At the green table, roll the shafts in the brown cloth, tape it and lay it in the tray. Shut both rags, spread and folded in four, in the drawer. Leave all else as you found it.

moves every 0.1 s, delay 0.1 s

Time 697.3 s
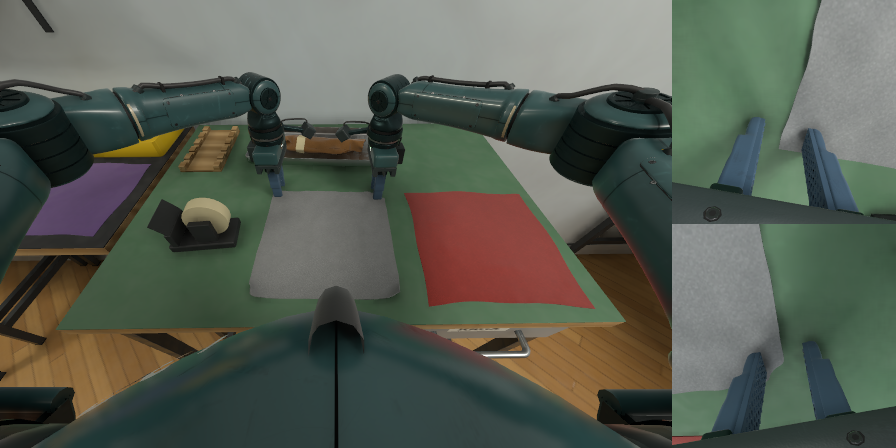C549 R526604362501600493500507600030e577540312 L465605363500600493499493400031e417539311 E500550

R500504499 L500503500
L500504500
hold
hold
R500504499499500500495 L500504499499500500495
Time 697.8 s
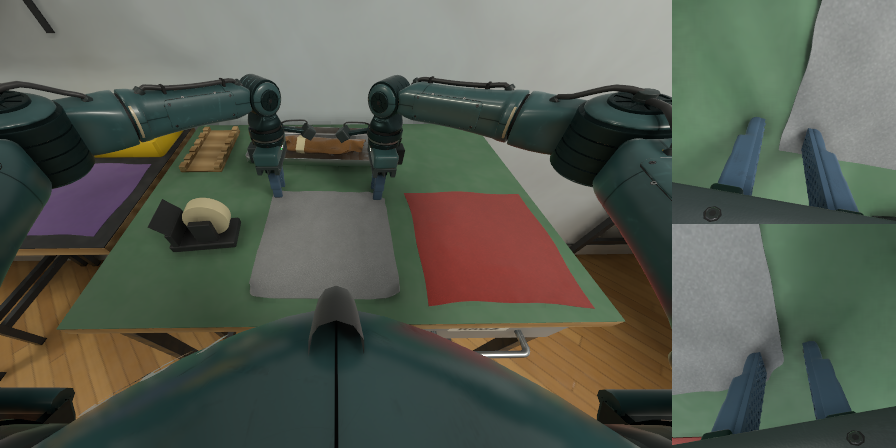C549 R526604362500600494500506600030e577540312 L465606364500600494499494400031e417539311 E500550

R500504498 L500504498
R500504496499500500496 L500503496499500500493
R500504495 L500503495
R500504496499500500495 L500503495499500500496
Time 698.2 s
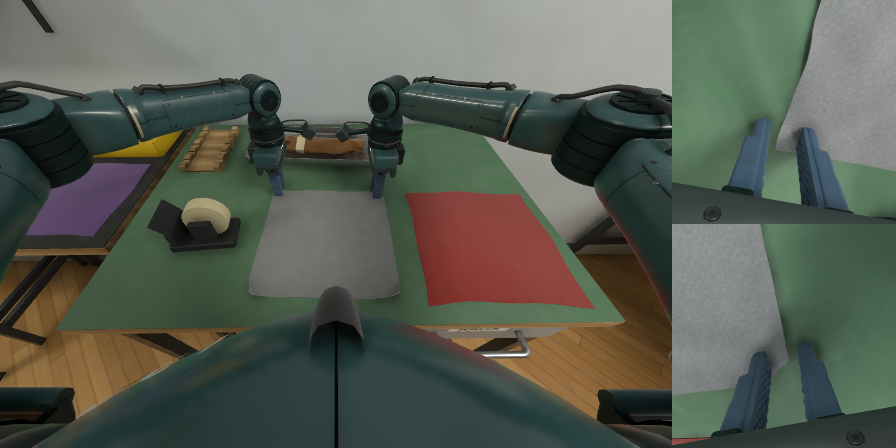C549 R526604361500600494501506600022e578540312 L466606363500600494499494400021e416539311 E500550

R500504496 L500503496
R501504497499500500496 L500503497499500500495
R501503497 L499504496
R501504497500500500493 L499504497499500500494
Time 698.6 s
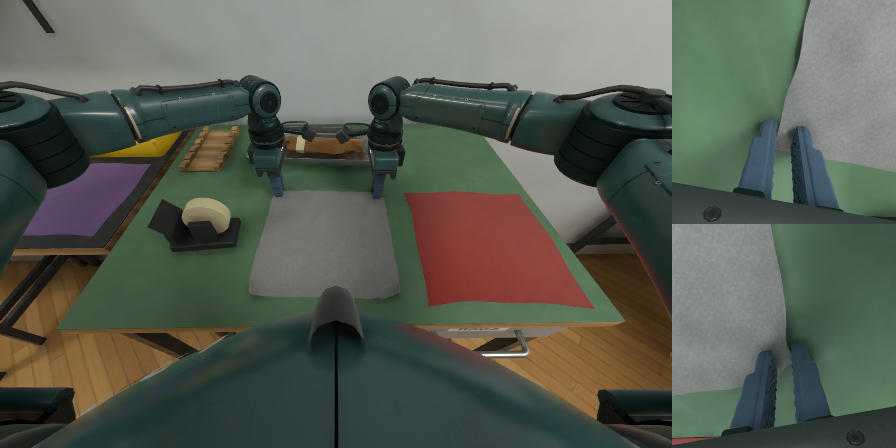C549 R526604360500600494500506600013e579540312 L466606362500600494499494400013e415539311 E500550

R500504497500500500493 L499503497499500500494
R500504497 L500504497
R500504497 L500504497
R500504497 L499504497
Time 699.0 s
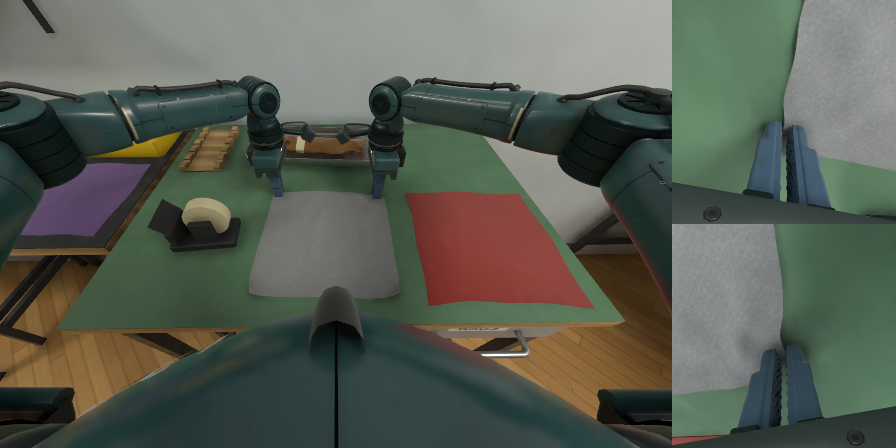C549 R526604359500600494501506600006e580540312 L466606361500600494499494400006e415539311 E500550

R501504497 L499503497
hold
hold
R500504499
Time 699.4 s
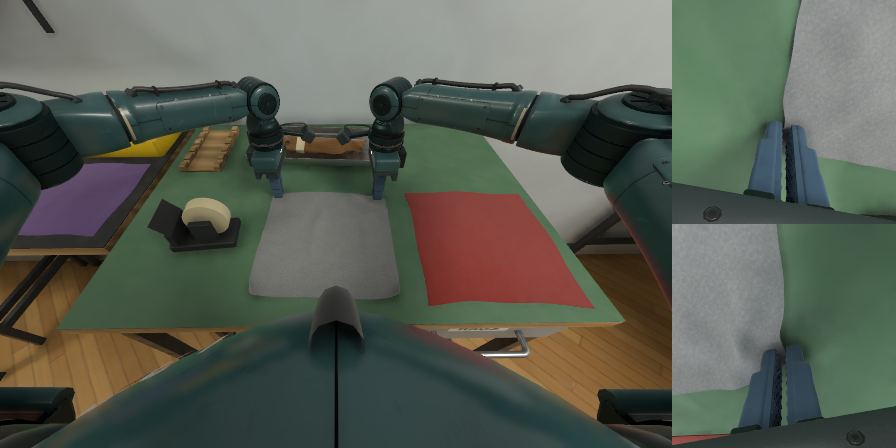C549 R526604358500600494501506600006e580539311 L466605360500600494499494400006e414539310 E500550

R500503499
hold
R500504499500500500490
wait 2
R501505500
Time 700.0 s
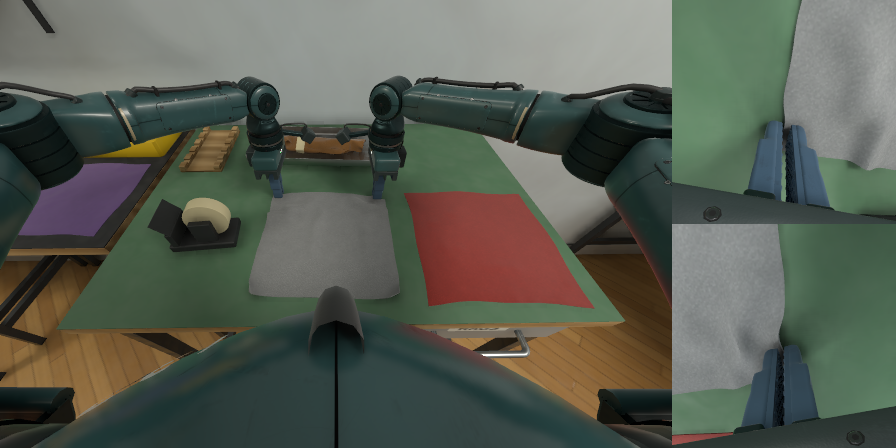C549 R526603358500600494500506600003e580539311 L466606360500600494499494400005e414539310 E500550

hold
hold
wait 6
L500502499
R501504500 L500501499500500501510
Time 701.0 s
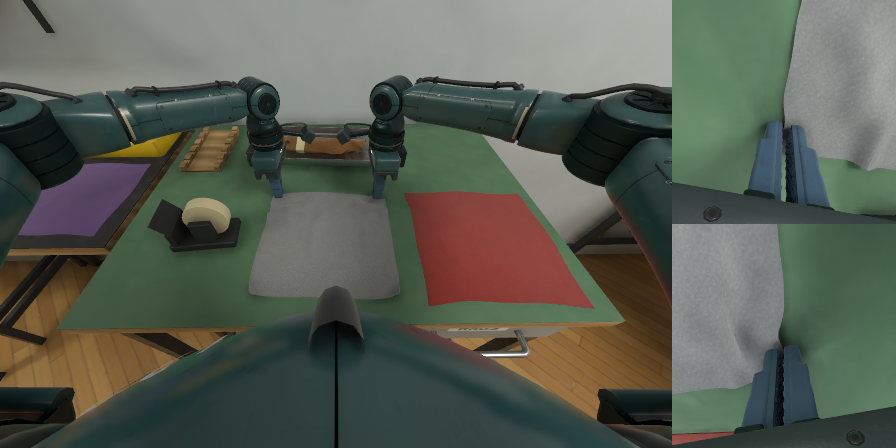C549 R526603358500600494500506600003e580539311 L466605360500600494499494400005e414539310 E500550

R501502499 L500499499
R500500499 L500498499500500500521
R500500499 L500497499501500500500
R500501499 L500498499501500500515
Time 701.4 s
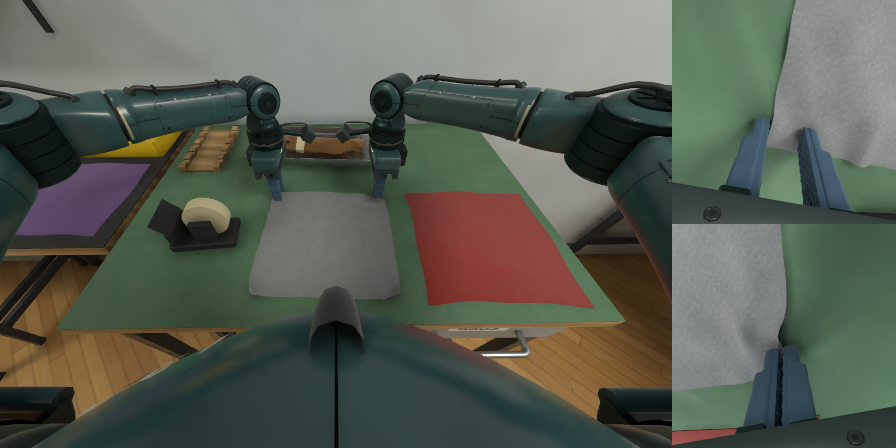C549 R526602358500600494501506600002e581539311 L466605359500600494499494400029e413538310 E500550

R501500499 L500499498501499500500
L500499498502499500507
R500500500
R500500500 L500500499
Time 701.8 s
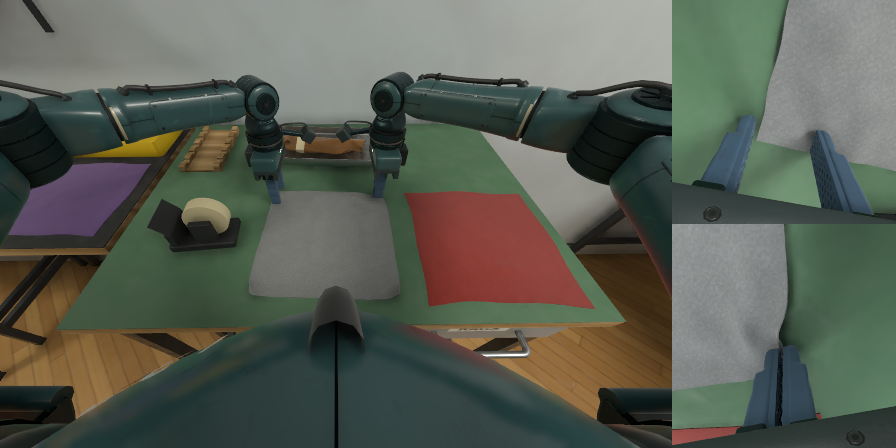C550 R526602357500600494501506600001e581538311 L466604358500600496500496400044e412538309 E500550

R500500500 L501500499
hold
hold
R500500500
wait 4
L500501500
L500502500
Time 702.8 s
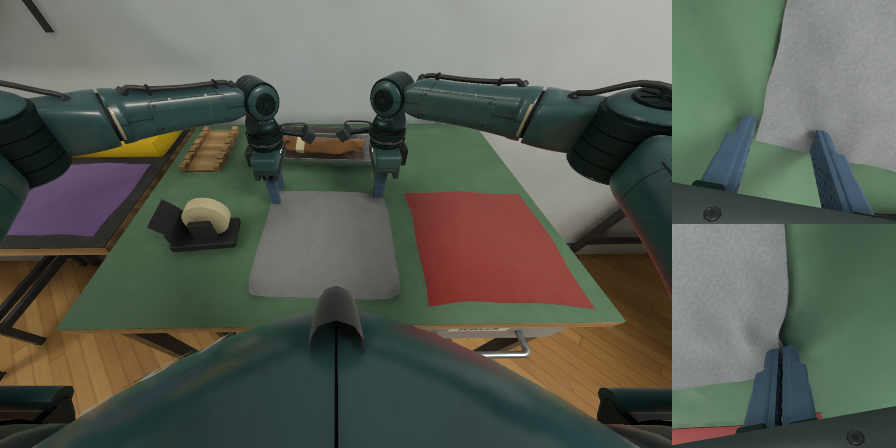C550 R526602357500600494501506600001e581538311 L466604358500600496500496400044e412538309 E500550

L500503500
L500504500
L500504500
L500504500
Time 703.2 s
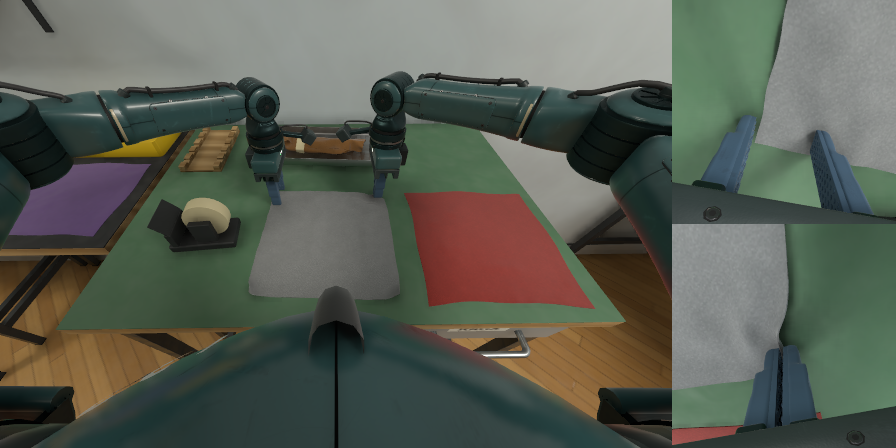C550 R526602357500600494501506600001e581538311 L466605358500600496500496400044e412538309 E500550

L500504500
hold
hold
hold
hold
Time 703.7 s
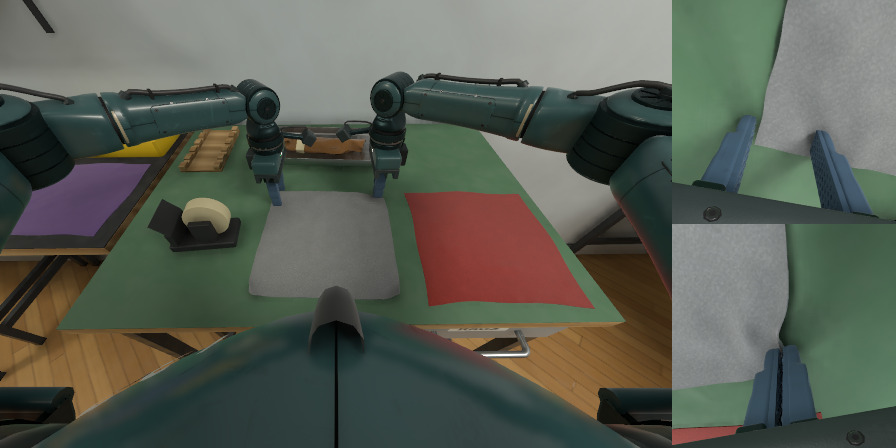C549 R526602357500600494501506600001e581538311 L466606358500600497500497400044e412538310 E500550

L500504500500500500500
L500504500501500500500
hold
L499504500501500500500
hold
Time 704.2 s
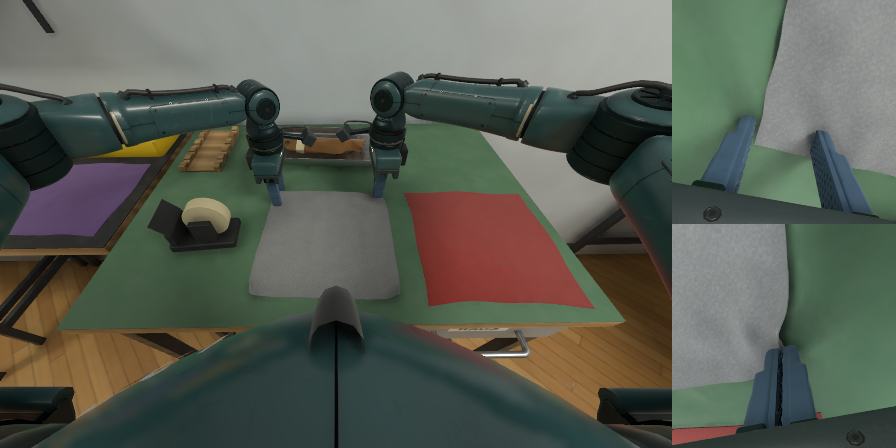C549 R526602357500600494501506600001e581538311 L466606358500600498500498400044e412538309 E500550

hold
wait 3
L500504500500500501494
L500504498
L499504497499500500490
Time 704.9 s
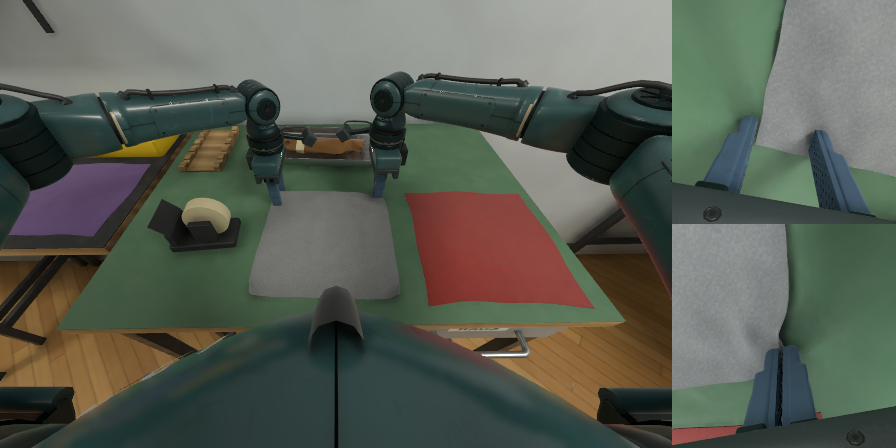C549 R526602357500600494501506600001e581538311 L466606358499600498500498400038e412538309 E500550

L499504496
L499503497499500500494
L499503496
L499504497499500500494
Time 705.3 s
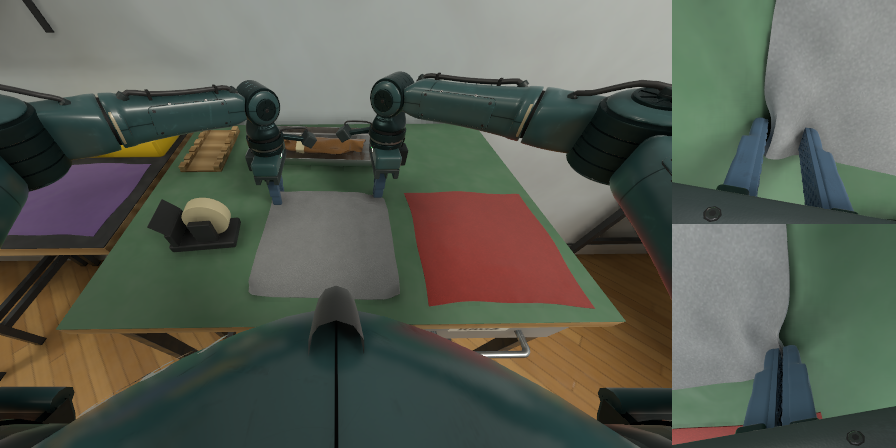C549 R526602357500600494501506600001e581538311 L466606356500600496500496400026e411538309 E500550

L499504496
L499504496499500500494
L499504495498500500500
L499504495498500500493
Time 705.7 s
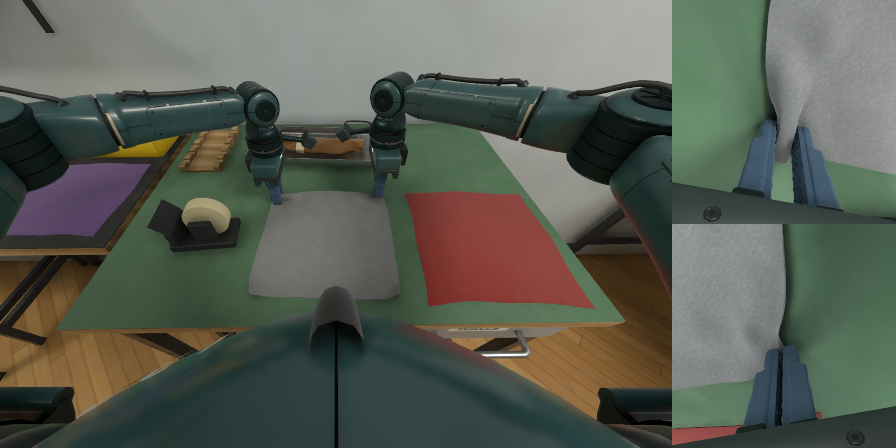C549 R526602357500600494501506600001e581538311 L466606355500600495500495400014e411538309 E500550

L499503493498500500493
L499504494499500500495
L499504496499500500495
hold
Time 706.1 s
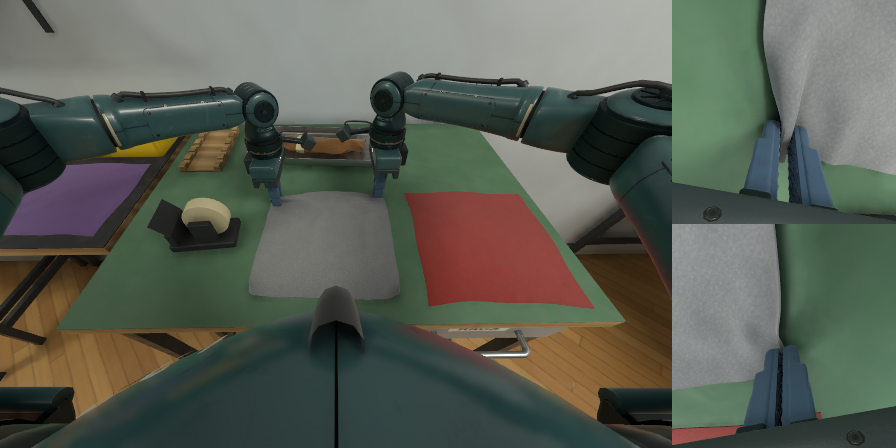C549 R526602357500600494501506600001e581538311 L466606353500600494500494400009e410539309 E500550

hold
L499503499
hold
L499504499
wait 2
R500499499 L499501499500500501500
R500497498 L499497498
R500493496 L500491496501500500500
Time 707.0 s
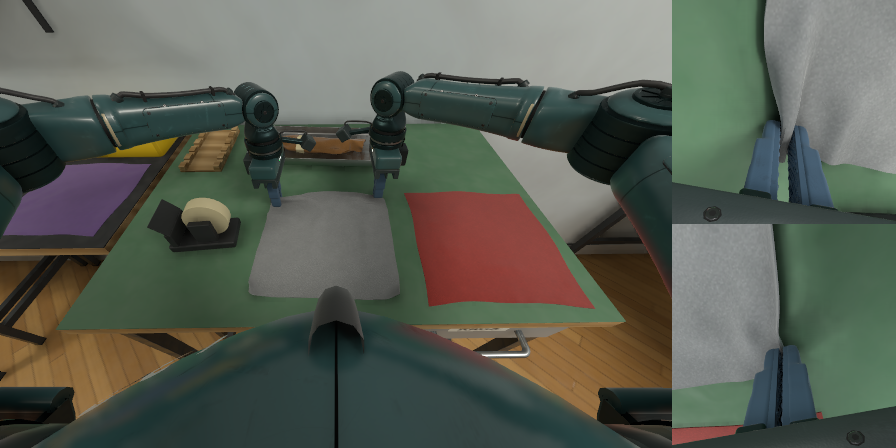C550 R526601357500600494501506600001e581538311 L466605352499600493499493400009e410538308 E500550

R500489493501500499500 L500485494502500500500
R500487489502500499500 L500484491502500500500
R500486487502500500500 L499485489502500500500
R500486486502500500500 L500486487
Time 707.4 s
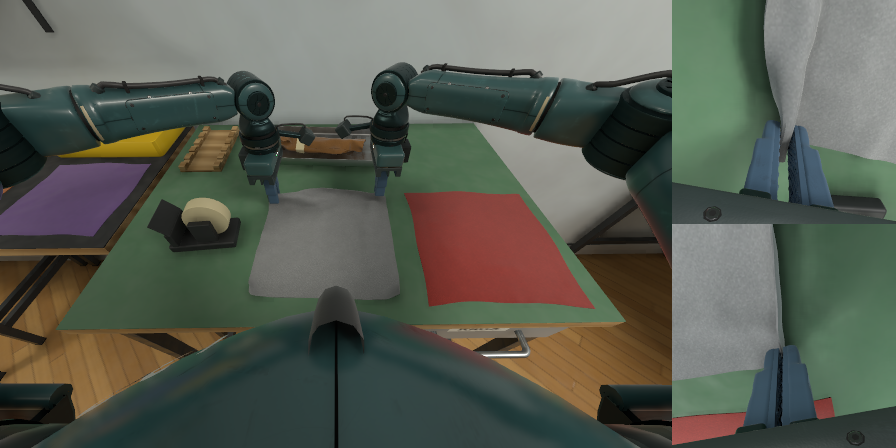C550 R526596353501600496501504600001e585535309 L466599349499600497499497400009e406535306 E500550

R500486486502500500500e510487495 L500486487502500500500
R501486486502500500500e510489495 L500486487
R500486486e509491495 L500486487502500500500
R500486486501500500500 L500486487
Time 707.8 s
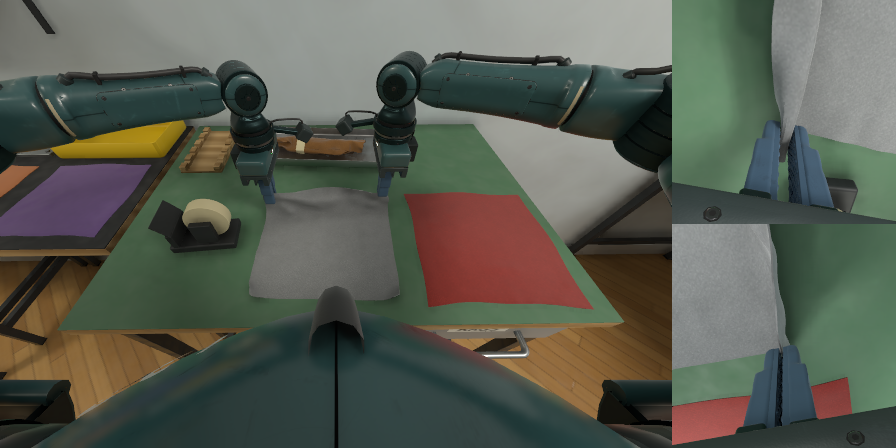C550 R526590346500600499501501600001e589531307 L466593343499600500499500400009e403532304 E500550

R500486486502500500500 L500486487502500500500
R500486486502500500500 L500486487
R500486486502500500500 L500486487502500500500
R500487485502500500500 L499488487e494490494
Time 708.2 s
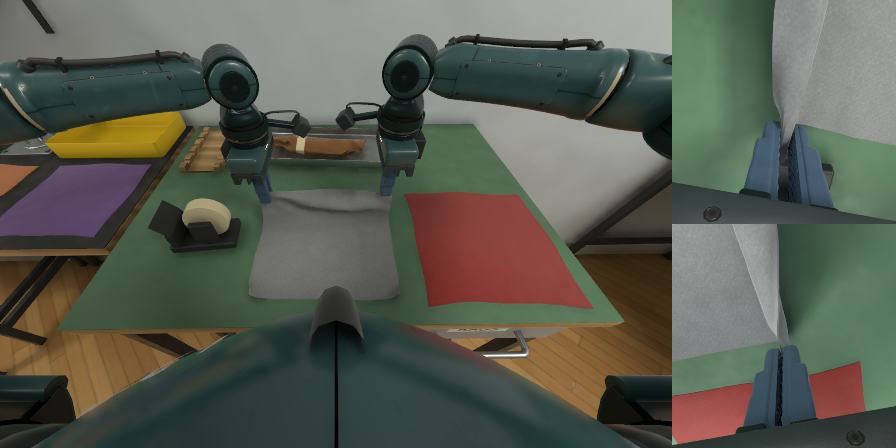C550 R526584340500600502501498600001e592528305 L466587338500600503499503400009e399529302 E500550

R500488484502500500500 L499489486502500500500
R500490483502500500500 L500491485502500500500
R500492482502500500500 L500493484502500500500
R500495481 L500496484
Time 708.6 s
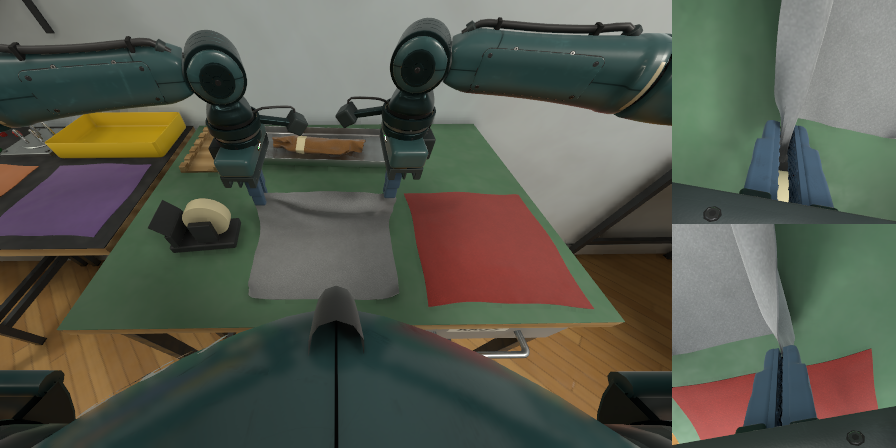C550 R525580333500600506501494600001e595525303 L466583331500600506499506400009e397526299 E500550

R500499481501500500500 L500499484501500500500
R500503481502500500500 L499503484502500500500
R500507482 L499506484
R500510483e503499498 L499509484
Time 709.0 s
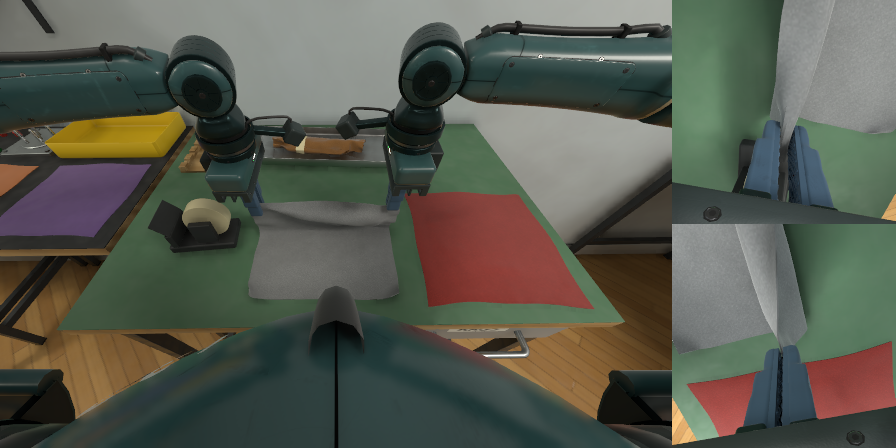C549 R525580325500600508501492600001e598525302 L465583324500600509499509400009e394526297 E500550

R500511483500500500500 L499511485500499500500
R500512484501500500500 L500512486501499500500
R500513484 L500513486501500500500
R500514485501500500500 L499513487
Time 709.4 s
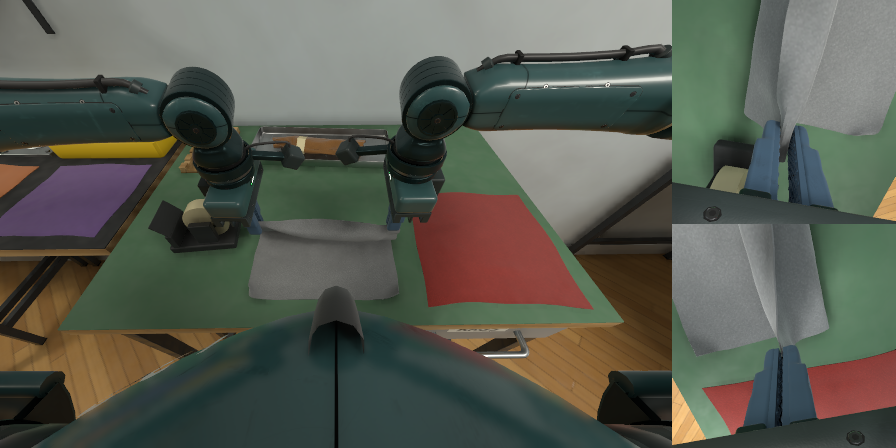C550 R525586317500600509501491600001e599526301 L465589318500600510500510400009e392529296 E500550

R500514486 L499513487501500500500
R499514486501500500500 L500514487
R499514486 L500514487501500500500
R500514486501500500500 L500513488
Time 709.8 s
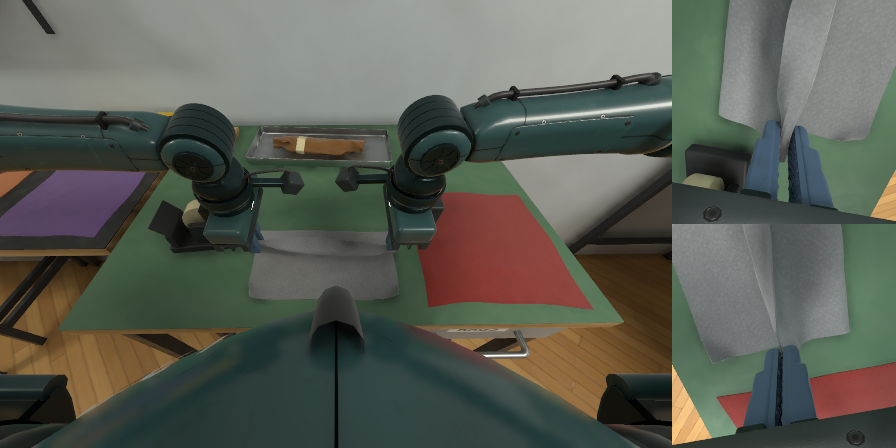C550 R525592311500599510501490599001e599529302 L465595312500599511500511401009e391531296 E500550

R500513487501500500500 L499512488501500500500
R500509490501500500500 L499510491
R500506493 L500506494
R500503497
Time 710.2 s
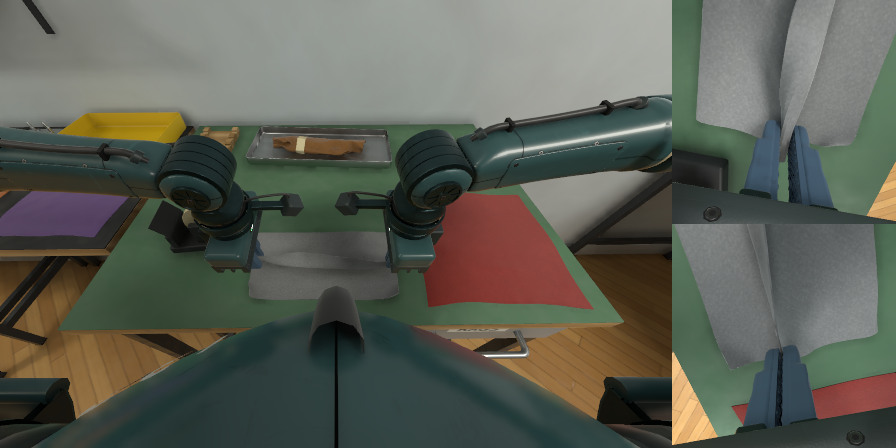C550 R525596307501599511501489599001e599531302 L465599308500599512500512401009e391534295 E500550

L500501499
hold
hold
R500500500501500500500
hold
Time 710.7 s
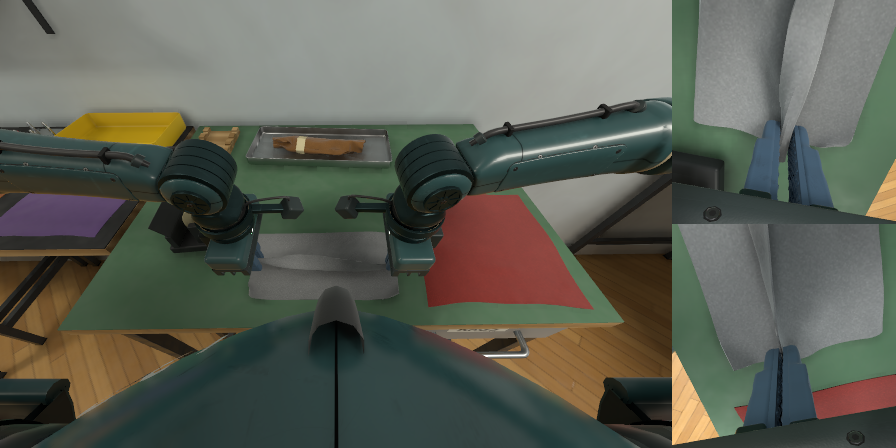C550 R525597307500599511501489599001e599531302 L465599308500599512500512401009e391534295 E500550

hold
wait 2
R500501499 L500501499
R500502497 L500502498501500500500
R500504494 L500503495
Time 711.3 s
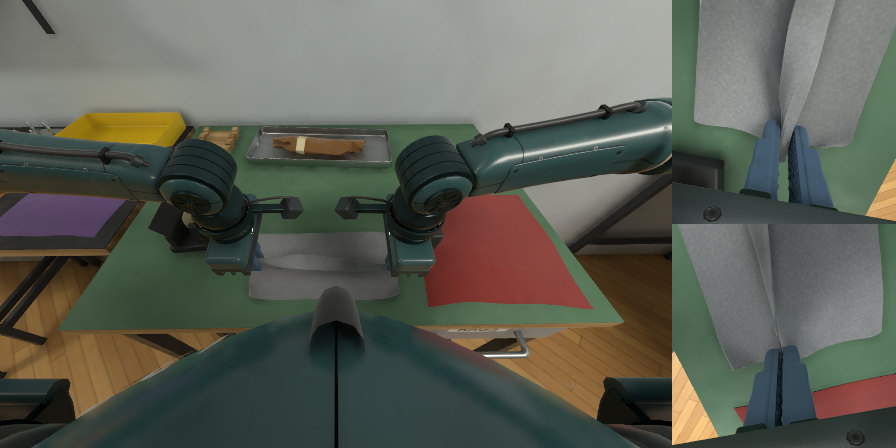C550 R525597306501599512501488599001e599531302 L465599308500599512500512401009e391534295 E500550

R500505492501500500500 L500503492502500500500e501498500
R500506491 L500504491502500500500
R500506491501500500500 L501505492502501500500
R501507491 L500505492
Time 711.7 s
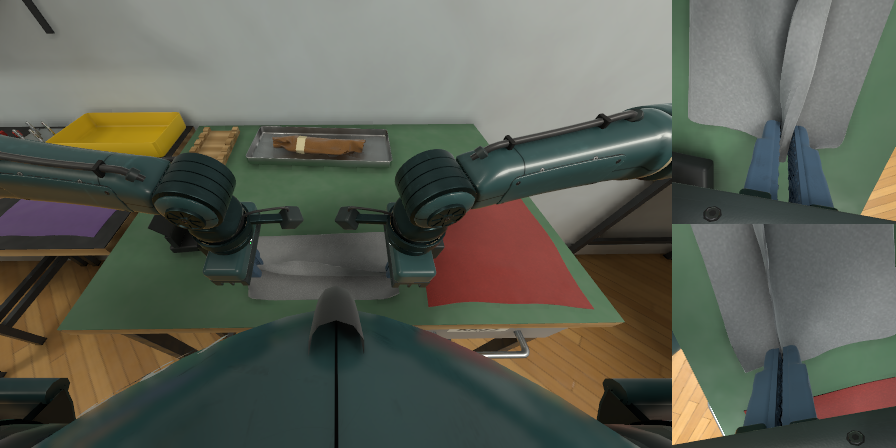C550 R525599303500599513501487599001e598533303 L465600304500599515500515401009e391534296 E500550

R501507491501499500500 L500505491501500500500
R501507491 L500505491
R500507492 L500505492502500500500
R500505494 L500503495
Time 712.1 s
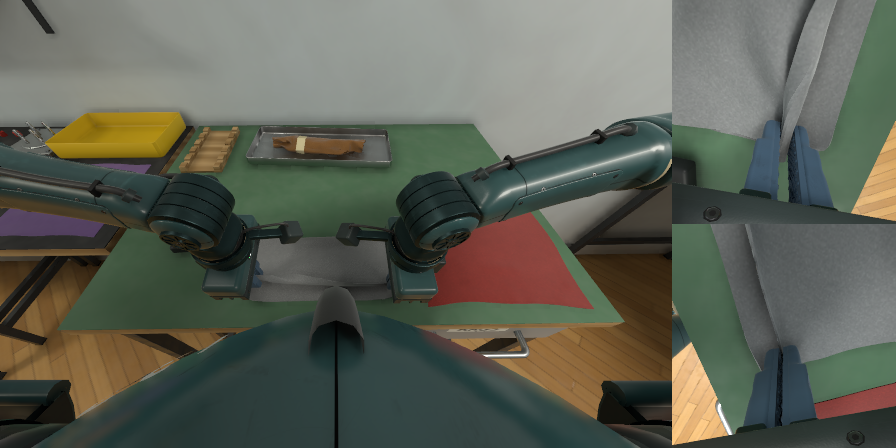C550 R525602299500599514500486599001e597534303 L465603301500599517499517401009e391535296 E500550

R500503496 L500502497
R500503497
L501501499
hold
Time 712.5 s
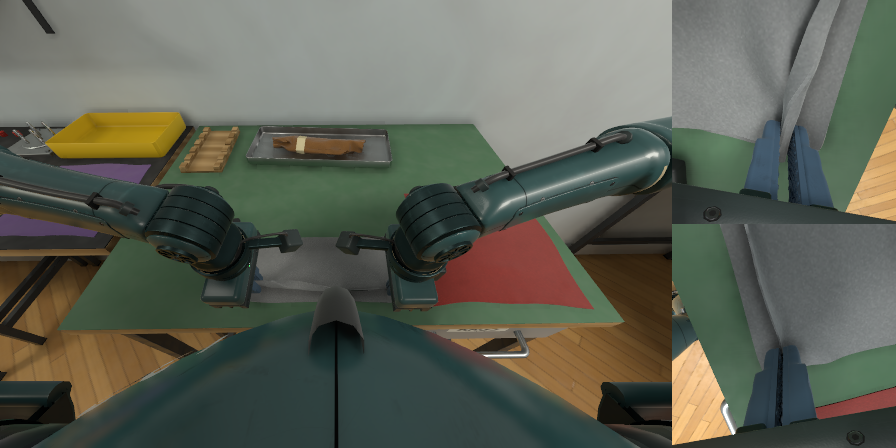C550 R525603298500599514500486599001e597535303 L465604299500598518499518402009e391536296 E500550

L500500500
hold
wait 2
R500501498497501500500 L500501499499500500500
R500500495495501501510e502497498 L500501498497500500508
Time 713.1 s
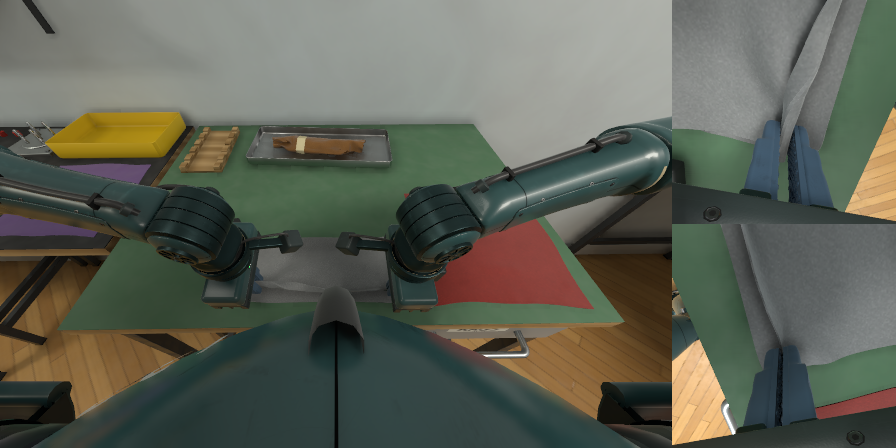C550 R525603297500599514500486599001e597535303 L465604299500598518499518402009e391536296 E500550

R500500494494500501506 L500501498495500500500
R501500495493500500509 L500501498494500500510
R500499496494500500500 L500501497494500500506
R500500496495500500504 L500501497494500500500
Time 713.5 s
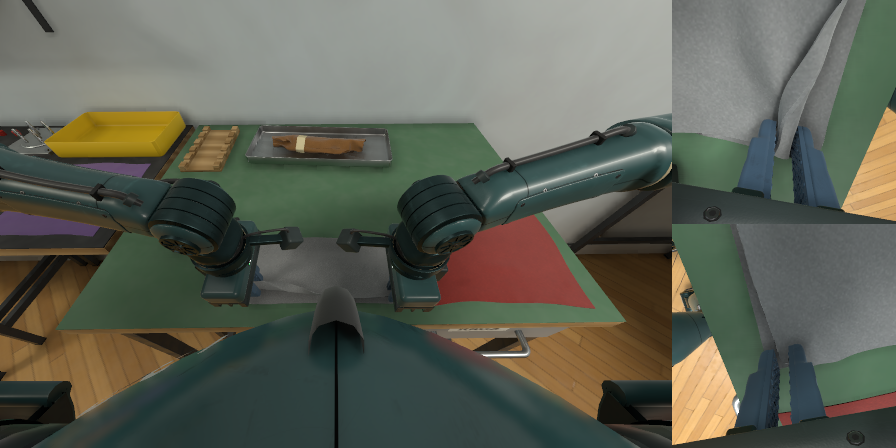C550 R525602295500600505501495600014e598534303 L465604298500599510499510401019e391536296 E500550

R500501495494500500500 L500500495492500500500
R500501494493500500500 L500500492491500500505
R501501493493500500500 L500500488491500500500
R501501492494500500500 L500500485492500500500
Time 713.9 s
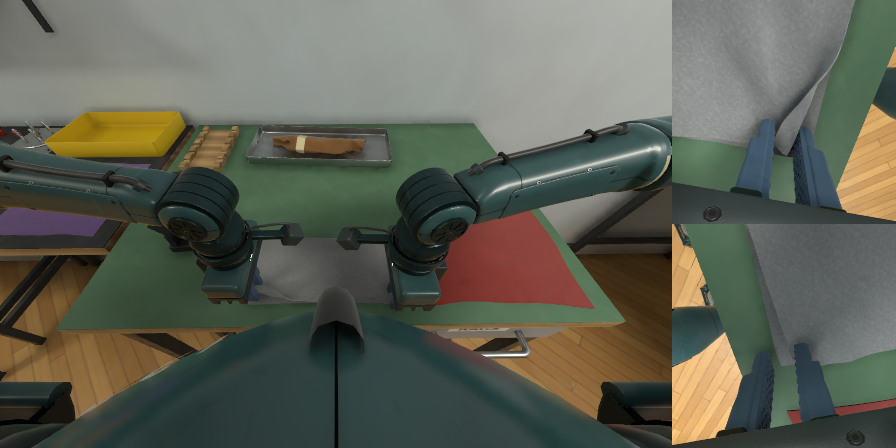C550 R525602293500600496501504600018e599535302 L465604295500600498499498400020e391536296 E500550

R500499492495500500500 L501499486495500500500e501498501
R500497493496500500503 L501497488497500500500e501495501
R500493496 L500493493499500500500
R501490500501500500504 L500490498501500500503
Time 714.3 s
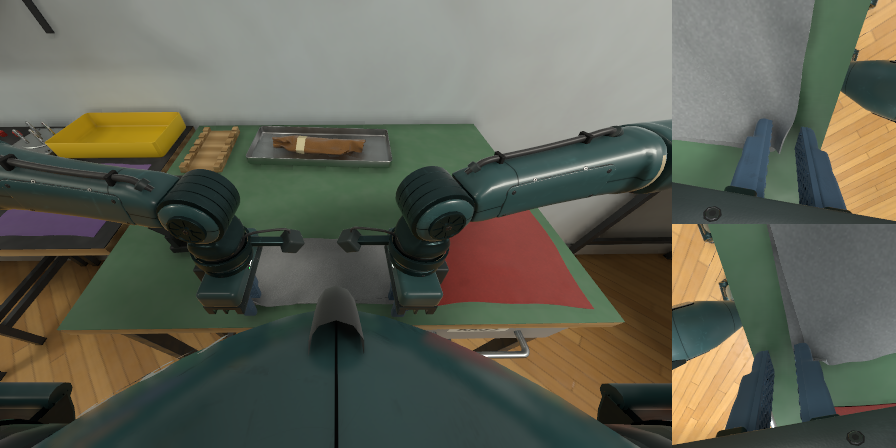C550 R525602290499599489501511599021e599536302 L465603290500600491499491400020e391536296 E500550

R500488503 L500488501
R500488504502500500500 L500487503501500500504
R500489506502500500500 L499487505502500500500
R501489508503500500505 L499489507503500500500
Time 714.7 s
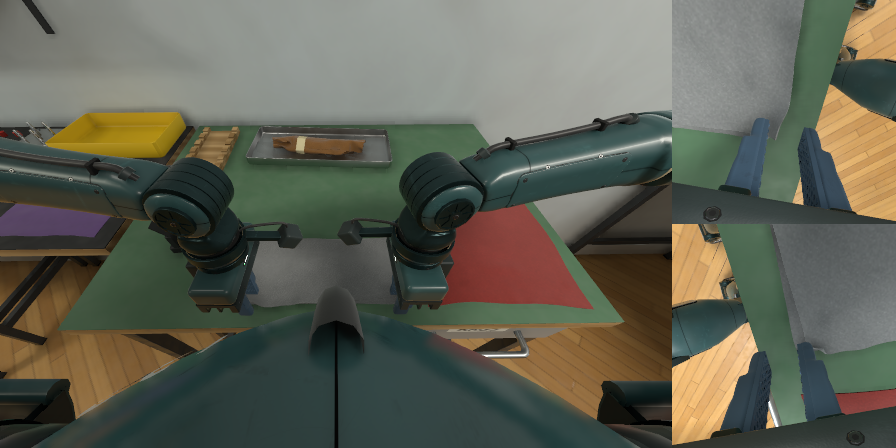C550 R525597291499600492501508600022e600532301 L465598291500600493499493400025e391533295 E500550

R501490509503500500500 L499489508503500500500
R500490509503500500500 L499489508503500500505
R500490509503500500500 L499490508
R500491508503500499500 L499490507502500500500
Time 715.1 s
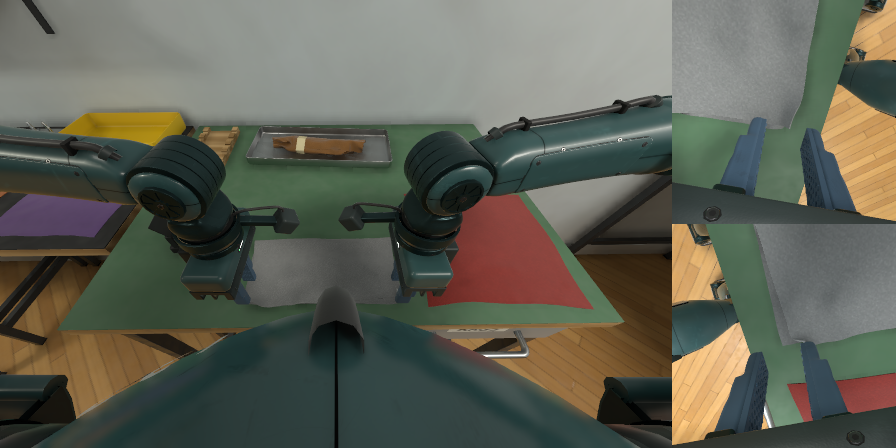C550 R525593295499600496501504600027e600530301 L465593294500600498499498400030e390530294 E500550

R501494506503500499500 L500493505502500500500
R500496504502500500503 L500496503
L500498502
hold
